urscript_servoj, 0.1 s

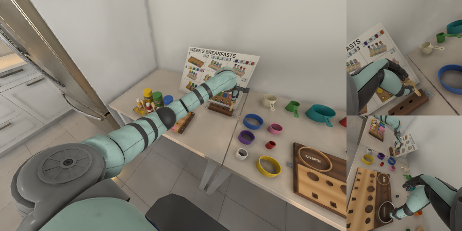R joints 91 98 -78 68 -72 91 95, 506 -504 1091, 0 0 -100, 68 74 0, 64, tips 12 1 105, 18 78 105, 4 78 105. L joints 68 18 -25 63 51 -80 62, 702 58 921, 7 -26 -96, -100 -1 -7, 24, tips 13 -21 105, 17 -58 105, 3 -58 105. Torso joints 218. Base. Head 33 40. Camera 146 44 1339, 53 42 -74, 54 -84 -9
servoj([1.5954, 1.7084, -1.3604, 1.1858, -1.2557, 1.5850, 1.6558]) # right
rq_move(52) # right
set_thumb([0.012, 0.001, 0.105]) # right
set_index([0.018, 0.078, 0.105]) # right
set_middle([0.004, 0.078, 0.105]) # right
servoj([1.1903, 0.3183, -0.4388, 1.1068, 0.8950, -1.3893, 1.0835]) # left
rq_move(179) # left
set_thumb([0.013, -0.021, 0.105]) # left
set_index([0.017, -0.058, 0.105]) # left
set_middle([0.003, -0.058, 0.105]) # left
set_torso([0.218])
set_base([0.000, 0.000, 0.0000])
set_head([0.5779, 0.7016])

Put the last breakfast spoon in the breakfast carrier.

servoj([1.1692, 0.3131, -0.4486, 1.0976, 0.8724, -1.3501, 1.0703]) # left
set_index([0.017, -0.059, 0.105]) # left
set_base([0.000, 0.000, 0.0002])
